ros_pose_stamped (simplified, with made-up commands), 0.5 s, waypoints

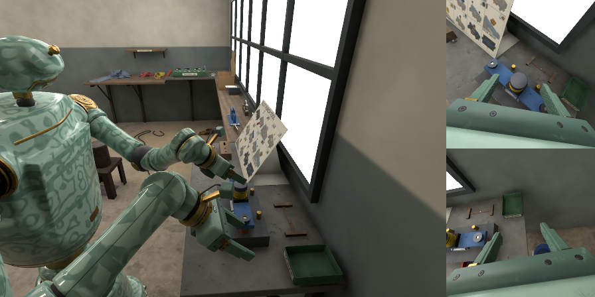R 614 -268 202, 72 6 -69, 9 -100 1, 78. L 622 -7 199, 62 37 -69, 50 -86 -1, 84. Base. Camera 545 -629 615, 6 88 -46, 100 -7 0
right_pose: {position: {x: 0.6137, y: -0.2676, z: 0.2020}, orientation: {x: -0.919, y: -0.042, z: -0.391, w: 0.013}}
right_gripper: {position: 0.0780}
left_pose: {position: {x: 0.6222, y: -0.0069, z: 0.1992}, orientation: {x: -0.887, y: -0.237, z: -0.381, w: 0.108}}
left_gripper: {position: 0.0840}
base: {forward: 0.0000, left: 0.0000, turn_left: 0.000}

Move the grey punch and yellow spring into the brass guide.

right_pose: {position: {x: 0.6132, y: -0.2672, z: 0.1951}, orientation: {x: -0.919, y: -0.042, z: -0.391, w: 0.013}}
left_pose: {position: {x: 0.6219, y: -0.0069, z: 0.1916}, orientation: {x: -0.887, y: -0.237, z: -0.381, w: 0.108}}
